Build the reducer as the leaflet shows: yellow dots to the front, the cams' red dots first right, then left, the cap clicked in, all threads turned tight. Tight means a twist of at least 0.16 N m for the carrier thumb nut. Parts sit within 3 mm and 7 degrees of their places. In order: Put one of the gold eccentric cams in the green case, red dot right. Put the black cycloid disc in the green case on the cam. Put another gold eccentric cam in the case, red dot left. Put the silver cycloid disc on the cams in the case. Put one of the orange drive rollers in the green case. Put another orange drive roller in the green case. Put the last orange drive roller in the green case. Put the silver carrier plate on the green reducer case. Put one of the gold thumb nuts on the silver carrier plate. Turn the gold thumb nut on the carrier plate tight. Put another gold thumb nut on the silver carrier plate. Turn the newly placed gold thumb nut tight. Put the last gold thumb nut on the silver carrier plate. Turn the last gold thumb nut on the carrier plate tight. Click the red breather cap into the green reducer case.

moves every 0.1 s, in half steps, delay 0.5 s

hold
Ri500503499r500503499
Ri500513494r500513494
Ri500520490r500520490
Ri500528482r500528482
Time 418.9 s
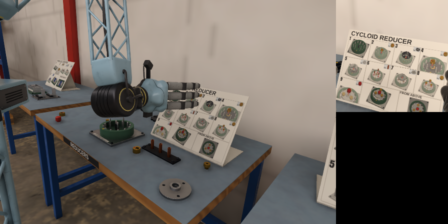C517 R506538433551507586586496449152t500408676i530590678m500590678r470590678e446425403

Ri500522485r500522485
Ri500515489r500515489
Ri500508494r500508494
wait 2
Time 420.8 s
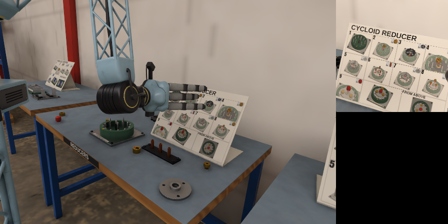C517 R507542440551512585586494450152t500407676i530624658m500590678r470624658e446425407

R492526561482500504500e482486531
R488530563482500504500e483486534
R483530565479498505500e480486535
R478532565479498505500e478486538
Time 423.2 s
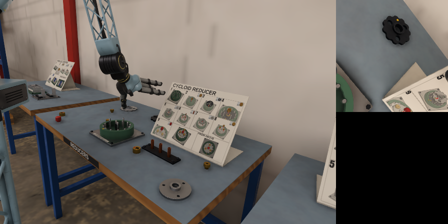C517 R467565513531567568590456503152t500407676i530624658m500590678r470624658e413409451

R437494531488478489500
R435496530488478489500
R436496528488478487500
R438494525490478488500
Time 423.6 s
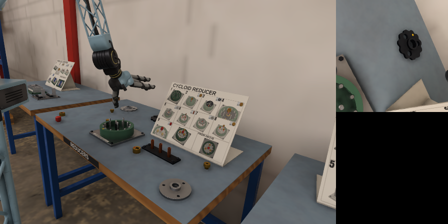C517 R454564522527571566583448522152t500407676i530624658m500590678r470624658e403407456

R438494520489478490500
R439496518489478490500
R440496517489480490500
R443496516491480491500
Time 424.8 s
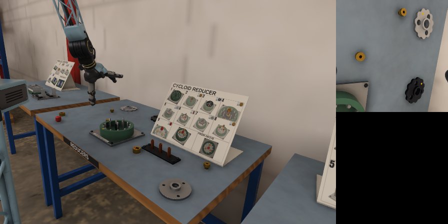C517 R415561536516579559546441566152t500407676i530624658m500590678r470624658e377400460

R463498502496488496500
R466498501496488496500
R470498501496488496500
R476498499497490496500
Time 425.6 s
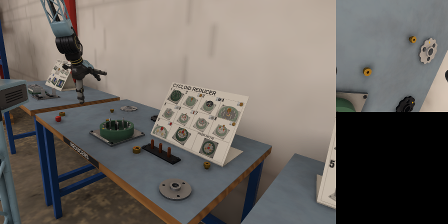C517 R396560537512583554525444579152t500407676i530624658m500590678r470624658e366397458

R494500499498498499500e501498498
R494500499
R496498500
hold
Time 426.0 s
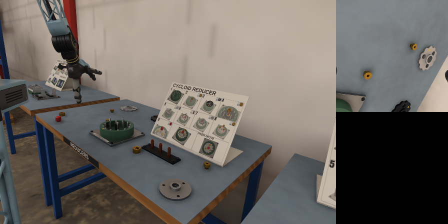C517 R391560537511584553518446582152t500407676i530624658m500590678r470624658e363396458

hold
R494504504496496498500t500501500
R487508509495492497500t500504500m500496500
R478514513492488494500t500507500m500493500
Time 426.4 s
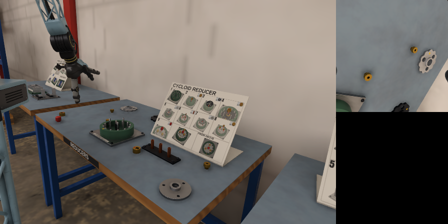C517 R389559537510584553516446583152t500407676i530624658m500590678r470624658e363396457

R472516515490484493500t500510500m500490500
R466520519486482493500t500511500m500490500
R462524521484480492500t500510499m500489499
R457526523484476492500t500508499m500489499
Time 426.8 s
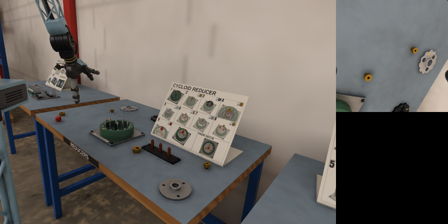C517 R389560537510585552515447584152t500408676i530624658m500590678r470624658e363396457

R454526524482474491500t500506499m500490499
R458526526483474494500t500506500m500490500
R456528525483476494500t500506500m500489500
R456528525482476495500t500508500m500488500
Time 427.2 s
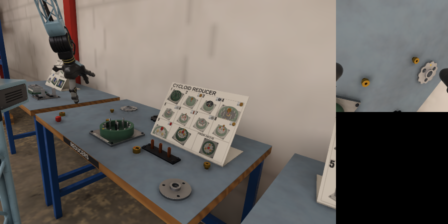C517 R383563540509588546503453588138t500418676i530624658m500580679r470624658e360398462

R453528526482474495500t500509500m500488500
R458526526484474496500t500509500m500489500
R456528525486474497500t500509500m500488500
R456528525485474499500t500509500m500488500
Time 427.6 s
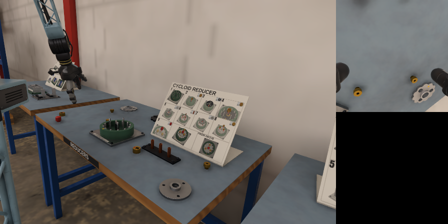C517 R373569545507593536483465592117t500426676i530624658m500567678r470624658e360402469

R456528525485472499500t500509500m500488500
R458528526484472501500t500509500m500488500
R456528525484474501500t500509500m500495500
R460528522486476502500t500510500m500495500
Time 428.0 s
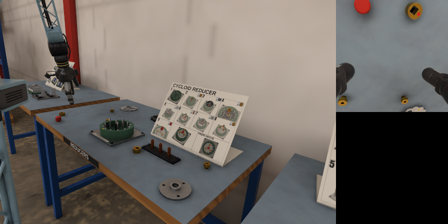C517 R364575551505597525464478591095t500435676i530624658m500553678r470624658e363408477

R463528519488478501500t500511500m500497500
R469524518490480502500t500512500
R471520517490484502500t500512500
R478518513492486503500t500503499m500494499
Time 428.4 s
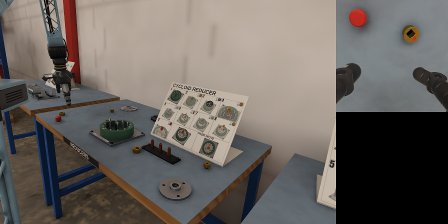C517 R354581555503599514446490583072t500444676i530624658m500539678r470624658e369416486

R481518511495488502500t500511497i500498502m500480495r500498502
R490516506497494501500t500502500i500501499m500500501r500501499
R494514504t500505500i500501499m500498500r500501499
Rt500500501i500502498m500511502r500502498
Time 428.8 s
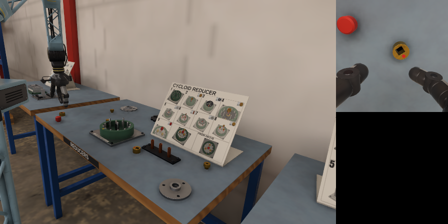C517 R346587560501600505432497574056t500455676i530624658m500535678r470624658e372425494

Ri500502498m500506501r500502498
hold
Ri500503497r500503497
R500504500
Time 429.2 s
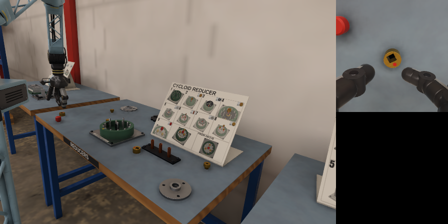C517 R342591562500600500427500568035t500464675i530623659m500523675r470623659e373431499

R502520501500498500500
R502538501
R502546501
R502544501t500501500i500502498m500498500r500502498
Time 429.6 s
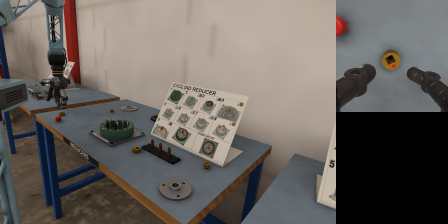C517 R342592562500600500427500568044t500465675i530622659m500533678r470622659e373431499

R500534500t500504500m500495500
R500522500
R500510500t500504500i500503497m500495500r500503497
R500504500t500504500m500495500
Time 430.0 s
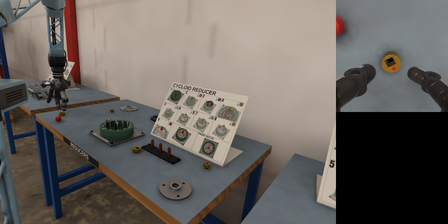C517 R342596562500600500426500567045t500465676i530622659m500533678r470622659e372434501

R500500500t500504500m500495500
Rt500504500m500495500
Rt500504500m500495500
Rt500503499i500503497m500494498r500503497
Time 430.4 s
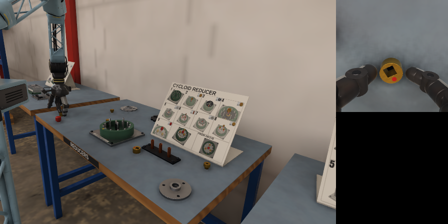C517 R342604562500600500426500567039t500467675i530621660m500529678r470621660e371439505

R501496498t500507498i500499500m500488496r500499500
R507484495500504500500t500511497i500496504m500482493r500496504e514490489
R519468489500512500500i500494505r500494505e518474478
R546458472500528500500t500512497i500494504m500482494r500494504
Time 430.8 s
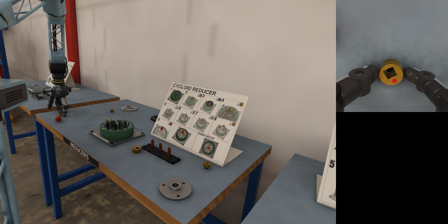C517 R342604562500600500426500567031t500471676i530621661m500525679r470621661e371439505

R571456453500542500500i500494504r500494504
R591460441500554500500i500495504r500495504
R598466435497558501500i500493504r500493504
R601470434497560501500
R601474433498562499500
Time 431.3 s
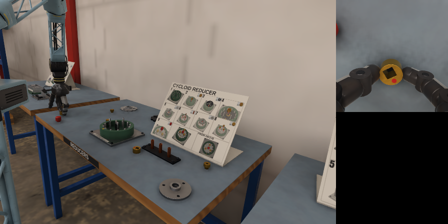C517 R344601561500600500429500570028t500472676i530616665m500523678r470616665e373437503

R601474433498562499500i500495503r500495503
R601476434498560499500i500494503r500494503
R602478435500560500500
R601480433500562500500
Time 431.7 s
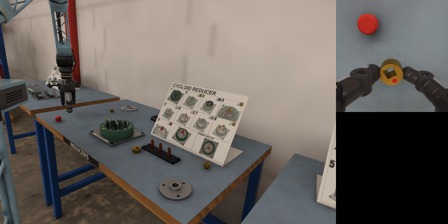C517 R362593550500600501459499591028t500472676i530609669m500523678r470609669e378425492

R603480433498562499500i500497501r500497501
R603480433498560499500i500497501r500497501
R603482433498560499500
R601482433498562499500
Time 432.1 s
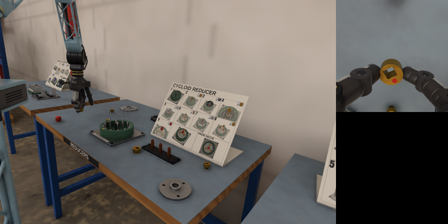C517 R384587536500600500505500600028t500472676i530602673m500523678r470602673e385416481

R603484433500562500500e537490458
R602486435500560500500e539492459
R594488438498556499500e531496469
R581492447498548499500
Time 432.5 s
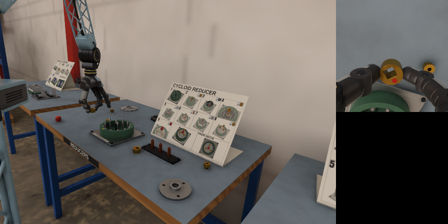C517 R406583521500600500549500587028t500472676i530597676m500523678r470597675e392411471

R557500462498534499500
R537508476498522499500
R516508490501510498500
hold
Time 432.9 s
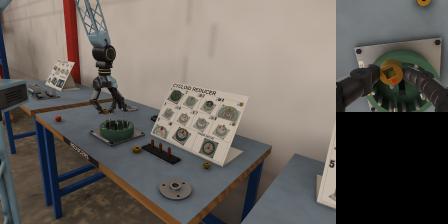C517 R429580507499600501583500556028t500472676i530595676m500523678r470595676e400409462

hold
R498498499498500499500
hold
hold
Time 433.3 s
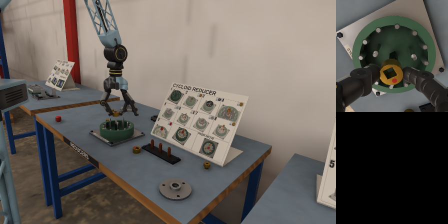C517 R442580498499600500595501531028t500472676i530595676m500523678r470595676e405409459

R504516496502500501500
R506532492
R505538494
R501530498
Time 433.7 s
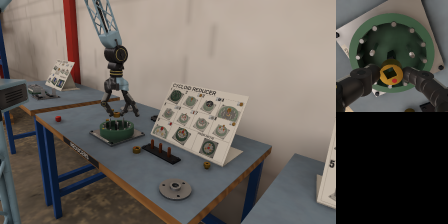C517 R443580498500600500596500530028t500472676i530595676m500523678r470595676e405409459

R498522499
R500516500
hold
R500502500
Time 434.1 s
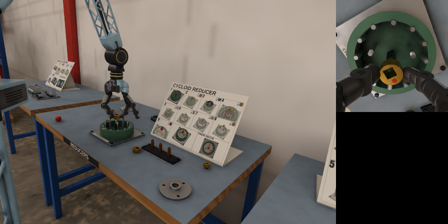C517 R444584497500600500596500529028t500472676i530595676m500523678r470595676e408411460

R500498500503500499500
hold
hold
R498514499
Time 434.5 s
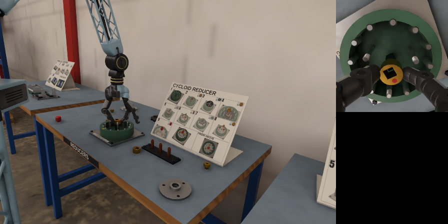C517 R444589497500600501596500529028t500472676i530595676m500523678r470595676e411415463

R498530499498500499500
R500536500
R500534500
R501526498
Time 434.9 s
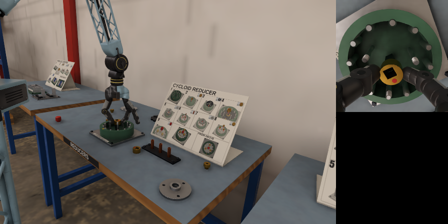C517 R444589497500600502596499529028t500472676i530595676m500523678r470595676e411415462

R500518500
R500510500
hold
hold
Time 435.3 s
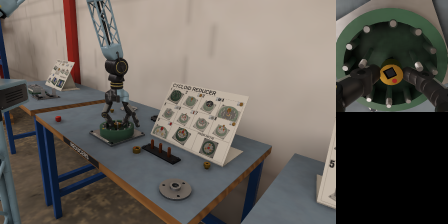C517 R444595497500600501596500529028t500472676i530595676m500524678r470595676e413419466

R500502500t500506498m500491497
Rt500499500m500499500
R500502500m500501500
Rt500499500
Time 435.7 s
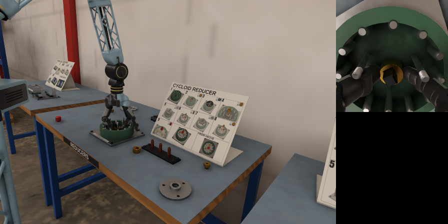C517 R444599497500600501596499529028t500472676i530595676m500523678r470595676e416422468

Rt500499500m500501500
R500496500t500499500m500501500
R500474500t500498500m500502500
R500448500t500498500m500502500
R498428499m500501500
R498422499t500499500i500514492m500502500r500514492
R500428500t500501500i500517491m500501500r500517491
R500442500499498502500i500517490r500517490
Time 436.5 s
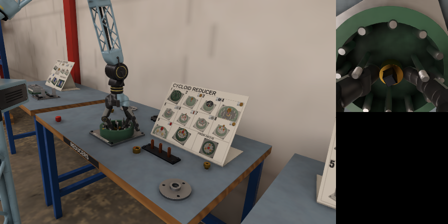C517 R444599497500600501596499529032t500470676i530595676m500526678r470595676e415422468

R499468502i500515490r500515490
Ri500513490r500513490
Ri500510492r500510492
Ri500506495r500506495
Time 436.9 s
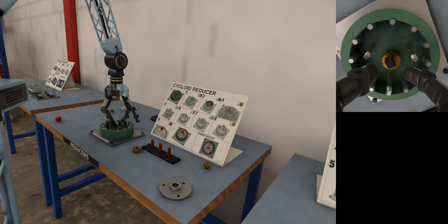C517 R444585497501600501596499529035t500468676i530597675m500527678r470597675e408412461

hold
Rt500491503m500509502
Rt500471507m500529505
Rt500451504m500547503
